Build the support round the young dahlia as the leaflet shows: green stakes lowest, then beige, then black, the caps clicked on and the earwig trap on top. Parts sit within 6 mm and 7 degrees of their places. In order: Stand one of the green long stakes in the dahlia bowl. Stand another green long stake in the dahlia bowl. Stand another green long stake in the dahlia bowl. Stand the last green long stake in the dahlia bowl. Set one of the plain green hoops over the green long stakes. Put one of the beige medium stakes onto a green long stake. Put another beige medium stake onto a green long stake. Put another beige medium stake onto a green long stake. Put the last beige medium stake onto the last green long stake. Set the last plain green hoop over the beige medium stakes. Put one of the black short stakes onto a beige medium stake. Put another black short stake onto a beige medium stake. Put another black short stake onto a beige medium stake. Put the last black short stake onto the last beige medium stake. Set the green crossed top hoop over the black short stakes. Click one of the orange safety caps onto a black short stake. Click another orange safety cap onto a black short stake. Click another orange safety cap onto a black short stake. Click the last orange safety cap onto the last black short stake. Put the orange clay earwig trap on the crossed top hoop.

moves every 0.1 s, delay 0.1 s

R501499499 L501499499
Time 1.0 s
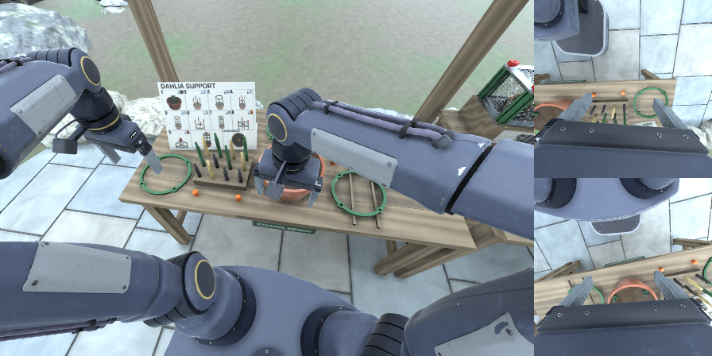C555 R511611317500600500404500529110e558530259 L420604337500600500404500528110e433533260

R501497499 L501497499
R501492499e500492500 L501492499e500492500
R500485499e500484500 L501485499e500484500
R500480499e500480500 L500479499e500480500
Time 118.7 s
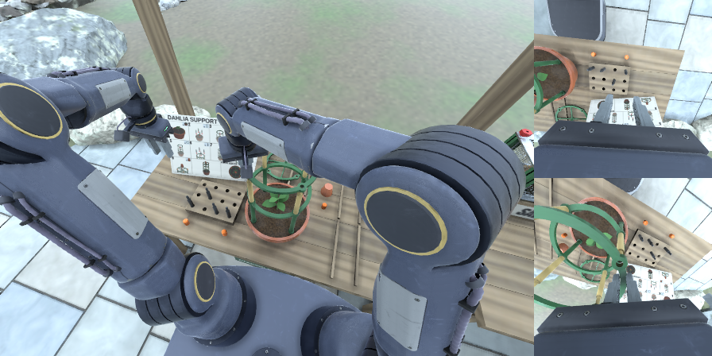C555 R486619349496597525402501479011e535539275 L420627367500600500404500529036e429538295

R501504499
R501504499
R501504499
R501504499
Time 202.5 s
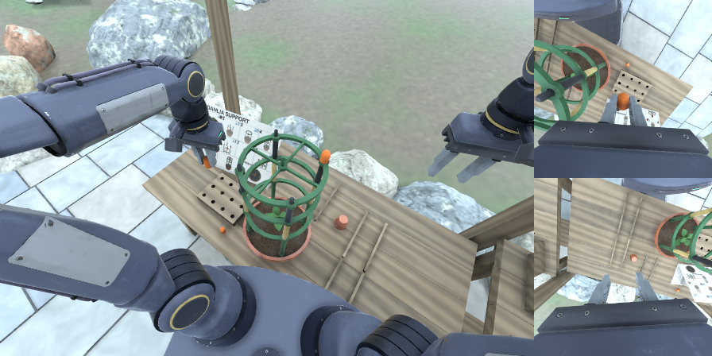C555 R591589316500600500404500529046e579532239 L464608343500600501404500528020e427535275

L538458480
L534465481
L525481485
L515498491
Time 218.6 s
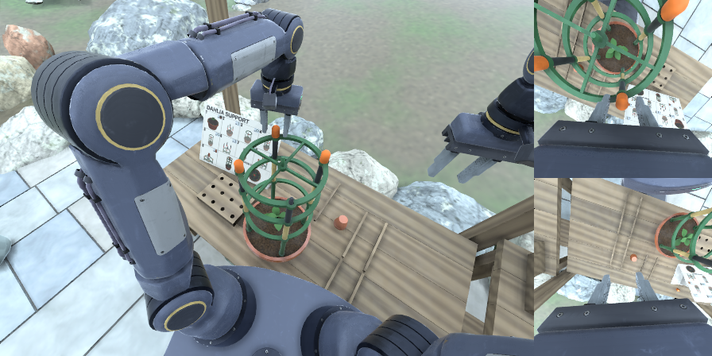C555 R592589316500600501404500529046e579532239 L506600361500600500404500528045e461533297

R530508493 L494472495
R540520492 L486475492
R539531493 L472487486
R531536494 L459501480
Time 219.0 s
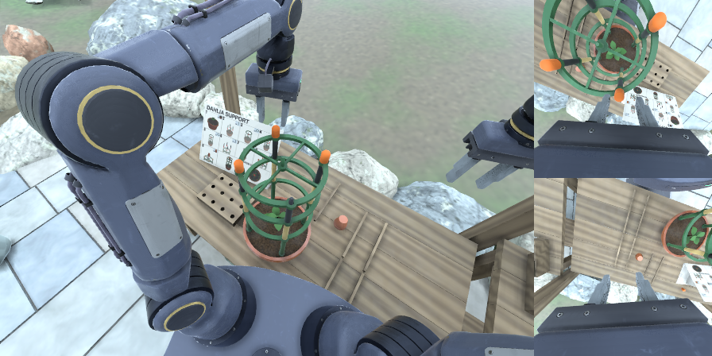C555 R604593314500600500404499529046e579532240 L503589359500600500404500528045e458532295

R518531496 L453512477
R507523497e496499510 L451519476
R501512499e496499506 L451522476
R499503499 L452522476
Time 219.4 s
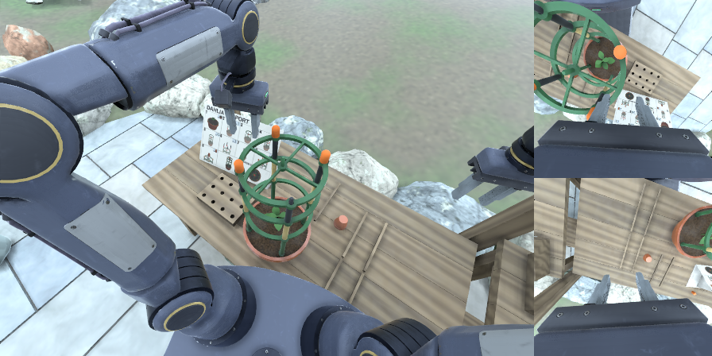C555 R614607312499600500404499529046e579532244 L484593351500600500404500528045e440532285

R500500499 L455522478
L459522479
L471520485
L483516491
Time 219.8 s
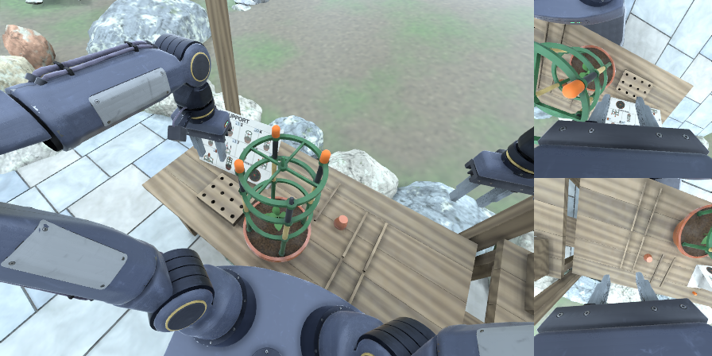C555 R614608312500600500404500529046e579532245 L464603341500600500404500528045e425535274

L493509496
L498503498
hold
L500499499
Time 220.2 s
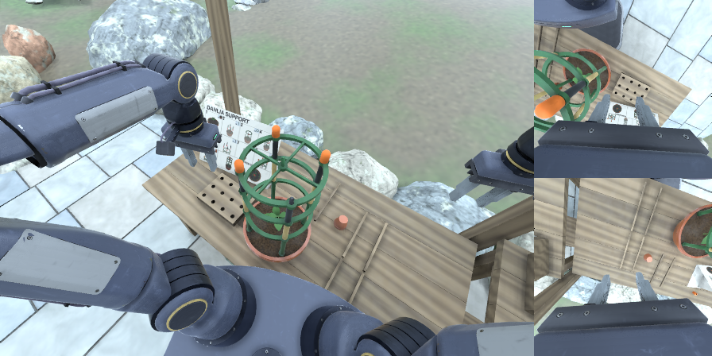C555 R614608313500600500404500529046e579532245 L460608339500600500404500528045e422536272

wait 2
R499499498
L500499499
R499499499
hold
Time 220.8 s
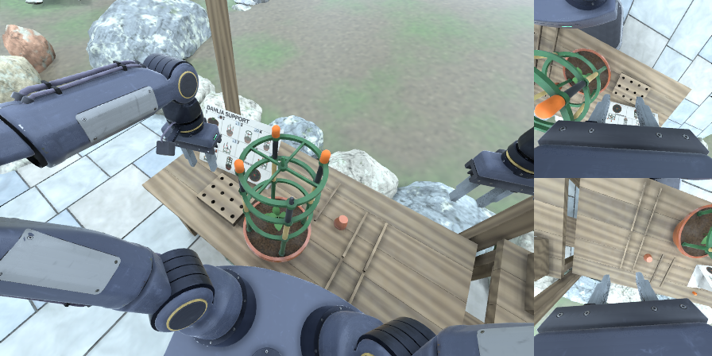C555 R614608312500600500404500529046e579532244 L460608339500600500404500528045e423536272

R499500499
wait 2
B499503498
B498507496
B497510495
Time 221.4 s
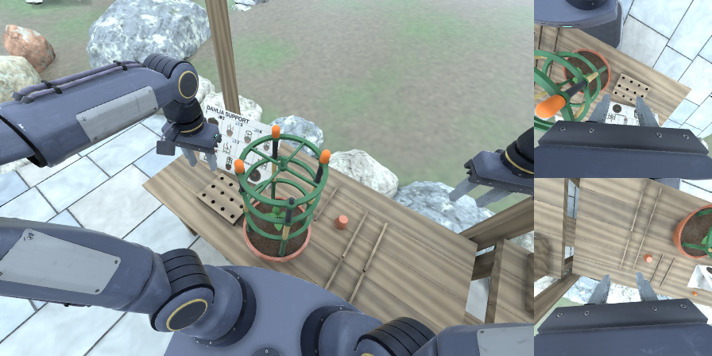C555 R614608312500600500404500529046e578532244 L460608339500600500404500528045e422536272

B496513493
B494517491
B493521489
B493524487
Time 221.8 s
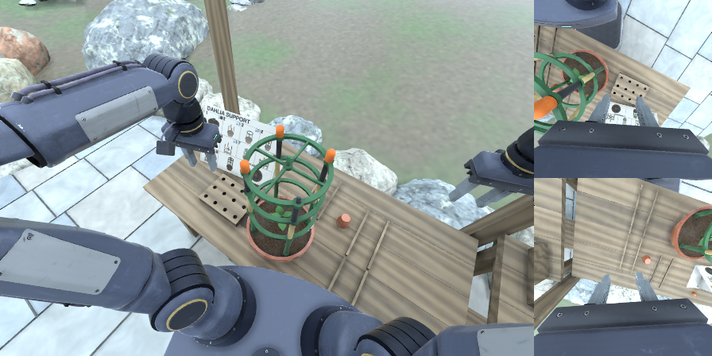C555 R614608312500600500404500529046e577532244 L460608339500600500404500528045e421536272

B492526486
B491530484
B490533482
B488536481
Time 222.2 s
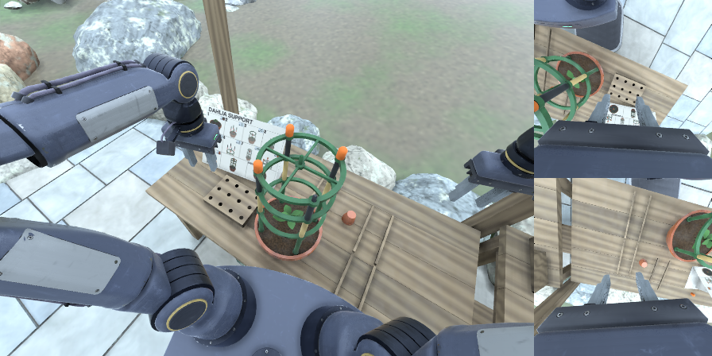C555 R614608312500600500404500529046e578532244 L460608339500600500404500528045e422536272

B487539479
B487542478
B487545476
B486546475
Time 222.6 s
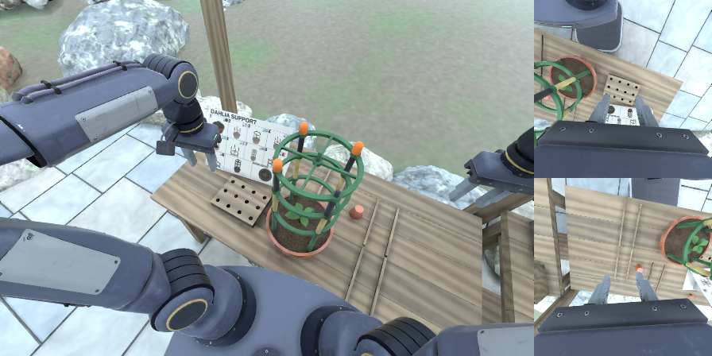C555 R614608312500600501404499529046e578532244 L460608339500600500404500528045e422536272

B485550473
B485552472
B484554471
B483556470
